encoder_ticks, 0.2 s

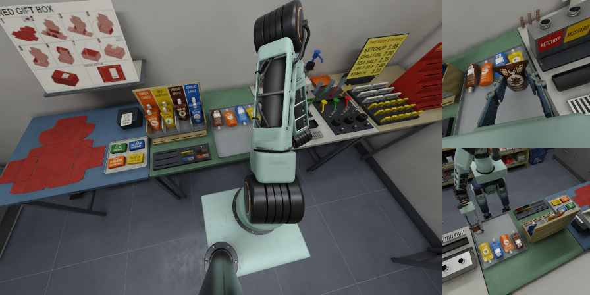R joints 11 55 -38 137 -47 -77 -152, 456 -226 128, 80 1 -60, -5 -99 -9, 51. Torso joints 438. Base. Camera -14 121 757, 49 -10 -87, -20 -98 0
2176,2669,1614,3602,1513,1174,317,51,438,0,0,2048

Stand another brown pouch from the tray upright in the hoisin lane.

2131,2547,1621,3631,1479,1300,507,50,438,0,0,2048
